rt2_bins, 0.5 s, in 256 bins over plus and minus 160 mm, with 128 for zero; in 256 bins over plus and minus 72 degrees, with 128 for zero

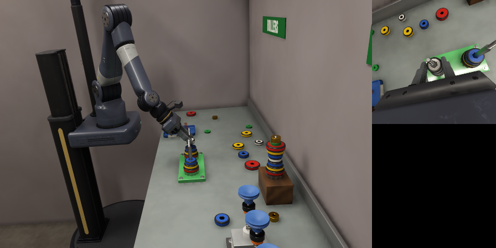R 438 -257 103, 65 0 -76, -1 -100 0, 38. Base. Camera 487 -1329 580, -5 93 -36, 100 2 -9

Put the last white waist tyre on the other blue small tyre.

0 128 128 117 128 127 128 140 128 128 128
